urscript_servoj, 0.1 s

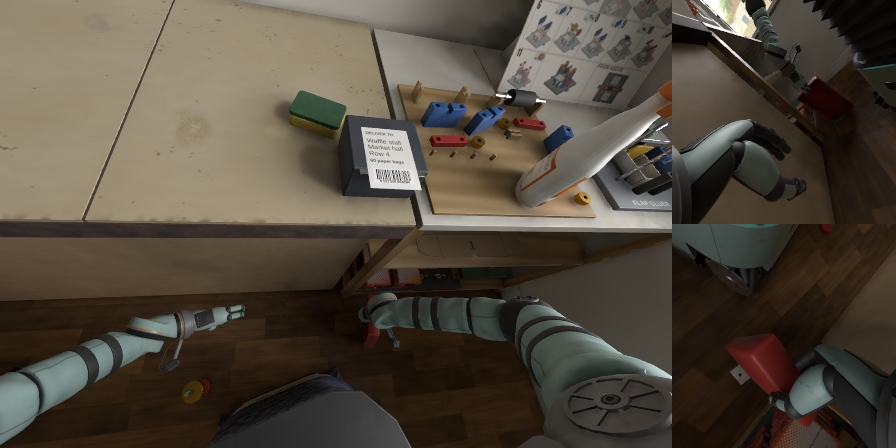R joints 33 49 -66 82 34 -55 10, 323 -334 239, -12 -66 -74, 32 68 -66, 3, tips 12 29 103, 17 44 104, 2 43 102. L joints 61 33 -92 51 -4 40 21, 449 75 279, 3 -37 -93, -9 92 -37, 35, tips 12 -15 104, 18 -63 105, 4 -63 105. Torso joints 23. Base. Head -22 36. Camera 317 -33 1057, 38 -30 -88, -33 -93 18
servoj([0.5821, 0.8535, -1.1545, 1.4393, 0.5906, -0.9580, 0.1785]) # right
rq_move(247) # right
set_thumb([0.012, 0.029, 0.103]) # right
set_index([0.017, 0.044, 0.104]) # right
set_middle([0.002, 0.043, 0.102]) # right
servoj([1.0590, 0.5709, -1.6061, 0.8968, -0.0648, 0.6908, 0.3713]) # left
rq_move(144) # left
set_thumb([0.012, -0.015, 0.104]) # left
set_index([0.018, -0.063, 0.105]) # left
set_middle([0.004, -0.063, 0.105]) # left
set_torso([0.023])
set_base([0.000, 0.000, 0.0000])
set_head([-0.3835, 0.6269])

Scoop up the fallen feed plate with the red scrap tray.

servoj([0.6011, 0.8236, -1.1507, 1.4338, 0.6064, -0.9892, 0.1843]) # right
rq_move(255) # right
set_thumb([0.016, 0.057, 0.089]) # right
set_index([0.017, 0.033, 0.100]) # right
set_middle([0.004, 0.036, 0.099]) # right
rq_move(143) # left
set_thumb([0.013, -0.016, 0.104]) # left
set_base([0.000, 0.000, -0.0004])
set_head([-0.3807, 0.6284])
